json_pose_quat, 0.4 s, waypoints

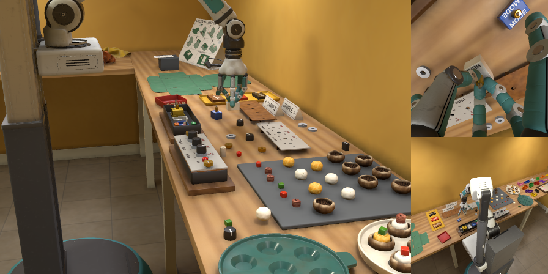R 625 -47 103, 0 0 -100, 100 -2 0, 7, tips 0 -11 146, 91 -29 145, 7 10 147, -7 10 146, -99 -32 141. Base. Camera 86 -1639 528, 25 91 -32, 96 -27 -1
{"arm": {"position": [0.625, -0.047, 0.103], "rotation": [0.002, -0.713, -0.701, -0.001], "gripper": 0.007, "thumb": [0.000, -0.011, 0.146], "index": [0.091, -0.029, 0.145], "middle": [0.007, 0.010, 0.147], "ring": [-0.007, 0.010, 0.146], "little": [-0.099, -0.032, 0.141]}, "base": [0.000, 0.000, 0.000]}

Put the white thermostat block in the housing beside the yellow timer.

{"arm": {"position": [0.469, -0.016, 0.105], "gripper": 0.000, "thumb": [0.000, 0.000, 0.140], "middle": [0.001, 0.001, 0.141], "ring": [0.000, 0.002, 0.140], "little": [-0.100, -0.032, 0.141]}}
